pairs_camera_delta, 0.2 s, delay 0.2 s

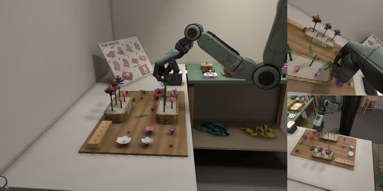R 103 -61 1182, 4 94 34, -92 -10 37, 0, tips 22 42 129, 25 67 131, 8 53 80, -13 50 71. Base. Camera 1261, -4 -94 -34

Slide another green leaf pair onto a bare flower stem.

grip=+6 thumb thumb_x=+0 thumb_y=-4 thumb_z=+0 index index_x=-1 index_y=+7 index_z=+0 middle middle_x=+0 middle_y=+0 middle_z=+7 ring ring_x=+0 ring_y=-1 ring_z=+6 | base forward=+0 left=+0 turn_left=+0.0
